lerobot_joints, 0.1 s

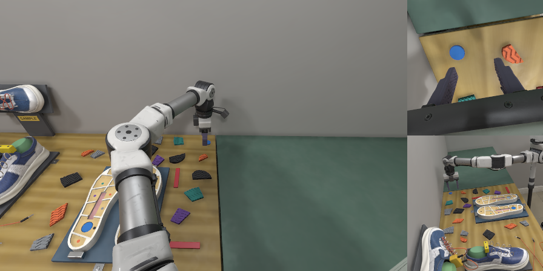R joints -4 98 97 62 79 88 53, 822 -291 857, -1 0 -100, -94 35 1, 60. Torso joints 564. Base. Camera 249 -35 1367, 72 -32 -62, -40 -91 0
{"j1.pos": -4.5, "j2.pos": 98.1, "j3.pos": 97.2, "j4.pos": 62.4, "j5.pos": 79.1, "j6.pos": 87.6, "j7.pos": 53.3, "grip.pos": 54, "t1.pos": 563.8, "forward.pos": 0.0, "left.pos": 0.0, "turn_left.pos": 0.0}

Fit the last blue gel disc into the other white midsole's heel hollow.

{"j1.pos": -0.2, "j2.pos": 96.1, "j3.pos": 98.0, "j4.pos": 56.1, "j5.pos": 80.4, "j6.pos": 86.7, "j7.pos": 59.3, "grip.pos": 54, "t1.pos": 563.8, "forward.pos": 0.0, "left.pos": 0.0, "turn_left.pos": 0.0}
